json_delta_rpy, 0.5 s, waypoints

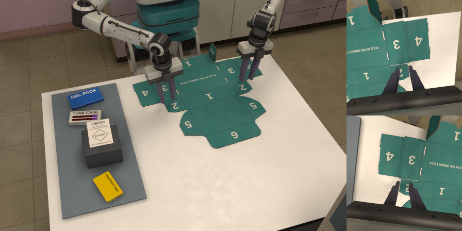R 528 -173 37, -1 10 -100, -2 100 10, 32. L 522 168 37, -1 -9 -100, -2 100 -9, 32. Base. Camera 1501 -499 1030, -64 23 -73, 34 94 0

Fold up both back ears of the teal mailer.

{"right": {"position": {"x": 11.1, "y": -2.5, "z": -14.6}, "rotation": {"roll": -0.8, "pitch": -0.8, "yaw": 0.0}}, "left": {"position": {"x": 10.0, "y": 3.6, "z": -13.5}, "rotation": {"roll": 0.9, "pitch": -0.6, "yaw": 0.5}}, "base": {"forward": -0.1, "left": 0.0, "turn_left": 0.0}}
